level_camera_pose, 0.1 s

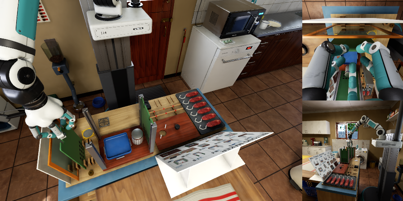R -306 475 259, 0 100 0, 55 0 84, 36, tips 0 -26 147, 25 -8 147, 16 21 147, -15 21 147, -25 -8 147. Base. Camera 757, 3 76 65, 100 -4 0
R424619315500600500555500584036t500500500i500500500m500500500r500500500l500500500 B500500500

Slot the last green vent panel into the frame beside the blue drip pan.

R423621315500600500555500584036i501500500r500499500
